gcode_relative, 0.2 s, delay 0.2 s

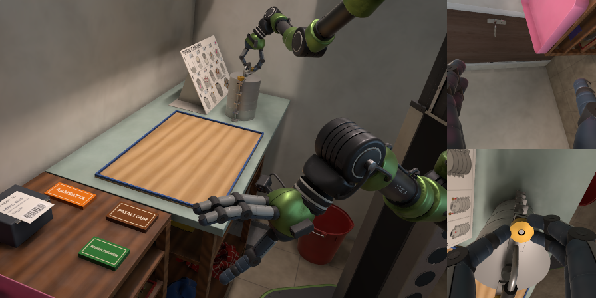R 184 -862 206, -2 1 -100, -98 18 2, 19, tips 0 -20 143, 12 15 145, -12 17 146. L 565 316 294, 92 19 -34, -33 -6 -94, 126, tips 0 75 145, 12 -74 147, -12 -74 147. Base. Camera 673 670 663, -23 -84 -49, -97 19 12

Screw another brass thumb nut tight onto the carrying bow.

T1 G91 G1 X-0.2 Y-0.5 Z-0.1 A-0.3 B-0.1 C-18.0 S4.3
T1 M100 (thumb) 0.0 -9.6 5.8
T1 M100 (index) 0.0 7.4 4.9
T1 M100 (middle) 0.0 6.8 4.4
